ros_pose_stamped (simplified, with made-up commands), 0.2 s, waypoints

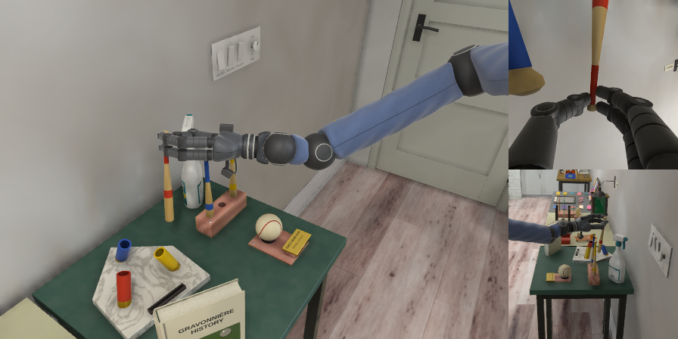R 823 -547 301, 100 6 2, -6 98 21, 6, tips 0 -15 176, 15 12 178, -15 15 179. Base. Camera 510 209 758, 12 -82 -56, -99 -15 1
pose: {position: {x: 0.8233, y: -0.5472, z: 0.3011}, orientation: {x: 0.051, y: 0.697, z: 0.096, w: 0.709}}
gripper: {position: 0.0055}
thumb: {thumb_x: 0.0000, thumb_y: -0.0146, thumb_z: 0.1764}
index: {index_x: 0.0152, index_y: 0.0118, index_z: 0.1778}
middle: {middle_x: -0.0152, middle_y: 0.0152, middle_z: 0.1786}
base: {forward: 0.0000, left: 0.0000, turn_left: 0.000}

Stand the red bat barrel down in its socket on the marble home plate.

pose: {position: {x: 0.8437, y: -0.4975, z: 0.3063}, orientation: {x: 0.042, y: 0.690, z: 0.161, w: 0.704}}
gripper: {position: 0.0000}
thumb: {thumb_x: 0.0000, thumb_y: 0.0105, thumb_z: 0.1639}
index: {index_x: 0.0152, index_y: -0.0057, index_z: 0.1696}
middle: {middle_x: -0.0152, middle_y: -0.0063, middle_z: 0.1696}
base: {forward: 0.0000, left: 0.0001, turn_left: 0.000}
